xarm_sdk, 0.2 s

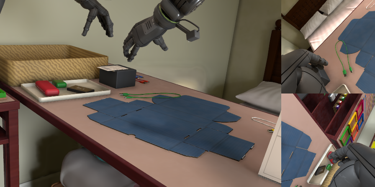R 504 -8 1017, 56 55 -62, -82 47 -33, 81, tips 13 -10 103, 18 89 104, 3 90 105, -11 90 102, -24 88 86. L 507 258 1035, 0 0 -100, -100 0 0, 81, tips 13 10 103, 18 -89 104, 3 -90 105, -11 -90 102, -24 -88 86. Base. Camera -1 -614 1124, 61 74 -27, 79 -61 10
right.set_servo_cartesian([504.1, -8.3, 1016.6, -152.1, 45.6, -99.0])
right.set_gripper_position(850)
right.move_thumb(12.6, -10.4, 103.3)
right.move_index(17.7, 89.1, 104.2)
right.move_middle(3.3, 89.7, 105.3)
right.move_ring(-10.5, 90.0, 102.1)
right.move_little(-23.7, 87.9, 85.7)
left.set_servo_cartesian([507.1, 257.7, 1035.0, 179.9, -0.1, -90.0])
left.set_gripper_position(850)
left.move_thumb(12.7, 10.4, 103.3)
left.move_index(17.7, -89.1, 104.2)
left.move_middle(3.4, -89.6, 105.2)
left.move_ring(-10.5, -90.1, 102.1)
left.move_little(-23.7, -87.9, 85.7)
base.move(0.0, 0.0, 0.0)

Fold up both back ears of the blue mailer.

right.set_servo_cartesian([566.4, -82.0, 975.1, -200.1, 29.6, -183.5])
right.move_thumb(12.5, -10.3, 103.3)
right.move_index(17.8, 89.0, 104.3)
right.move_middle(3.3, 89.6, 105.3)
right.move_ring(-10.6, 89.9, 102.2)
right.move_little(-23.7, 87.8, 85.8)
left.set_servo_cartesian([507.1, 257.6, 1035.2, 179.9, -0.1, -90.0])
